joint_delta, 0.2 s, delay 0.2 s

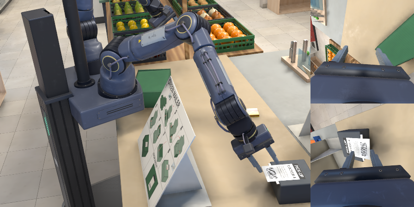R joints 53 51 -51 67 78 56 -3, 259 -788 116, 44 -23 -87, -77 41 -50, 45. L joints -68 27 -34 117 -35 30 -31, 426 14 289, 50 -3 -87, -86 5 -50, 82. Torso joints 572. Base. Camera -444 -1494 859, 39 79 -47, 87 -48 -9

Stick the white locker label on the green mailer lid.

R514536523482520475489500 B500500500
